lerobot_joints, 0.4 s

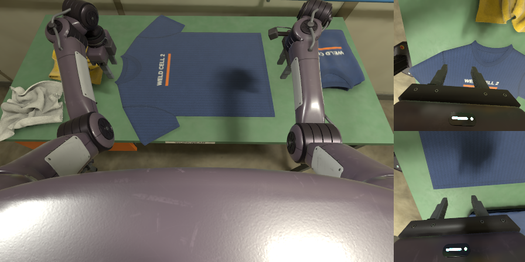R joints 37 8 -1 67 26 -105 61, 614 -315 958, 0 0 -100, 100 0 0, 57. L joints 40 3 21 63 -46 -106 -64, 614 313 959, 0 1 -100, 100 0 0, 57. Torso joints 828. Base. Head 0 66. Camera 117 0 1515, 40 0 -92, 0 -100 0
{"right_j1.pos": 36.6, "right_j2.pos": 7.6, "right_j3.pos": -0.5, "right_j4.pos": 67.0, "right_j5.pos": 26.1, "right_j6.pos": -104.9, "right_j7.pos": 60.6, "right_grip.pos": 52, "left_j1.pos": 40.2, "left_j2.pos": 3.0, "left_j3.pos": 21.0, "left_j4.pos": 62.9, "left_j5.pos": -45.5, "left_j6.pos": -106.2, "left_j7.pos": -63.7, "left_grip.pos": 52, "t1.pos": 827.8, "forward.pos": 0.0, "left.pos": 0.0, "turn_left.pos": 0.0, "pan.pos": 0.0, "tilt.pos": 66.0}

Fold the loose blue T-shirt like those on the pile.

{"right_j1.pos": 36.7, "right_j2.pos": 7.7, "right_j3.pos": -0.3, "right_j4.pos": 67.5, "right_j5.pos": 25.0, "right_j6.pos": -105.3, "right_j7.pos": 61.5, "right_grip.pos": 52, "left_j1.pos": 40.3, "left_j2.pos": 2.8, "left_j3.pos": 21.2, "left_j4.pos": 63.0, "left_j5.pos": -45.6, "left_j6.pos": -106.5, "left_j7.pos": -63.6, "left_grip.pos": 52, "t1.pos": 784.6, "forward.pos": 0.0, "left.pos": 0.1, "turn_left.pos": 0.0, "pan.pos": 0.0, "tilt.pos": 65.9}
